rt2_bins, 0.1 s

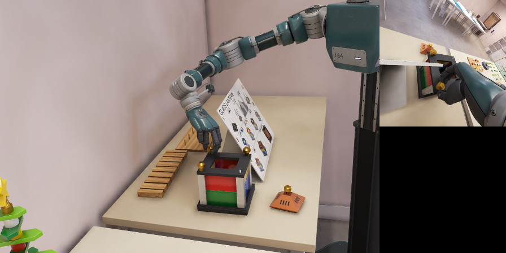R 579 -142 160, 0 1 -100, -9 100 1, 22, tips 11 30 124, 24 66 125, 6 68 125, -10 41 61, -21 39 56. Base. Camera 1222 891 714, -45 -81 -36, -85 51 -9

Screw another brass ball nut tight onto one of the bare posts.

0 128 129 128 128 128 141 196 128 128 128 128 128 128 128 127 128 128 128 128 128 128 128 128 128 128
